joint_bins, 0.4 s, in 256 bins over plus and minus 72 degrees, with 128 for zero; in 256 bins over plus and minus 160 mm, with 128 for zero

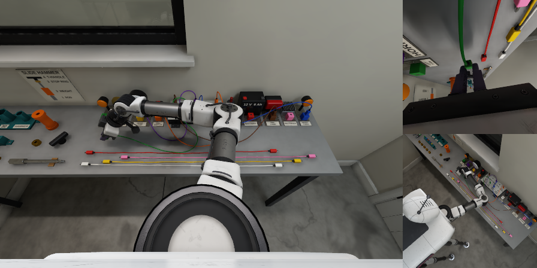R joints 20 74 -95 100 -92 47 -23, 643 420 865, -9 68 -73, -99 -14 -1, 13. Torso joints 669. Base. Head 0 55. Camera 242 0 1450, 57 0 -82, 0 -100 0

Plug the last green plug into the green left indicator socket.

98 149 133 92 147 167 97 0 128 128 128 128 128 128
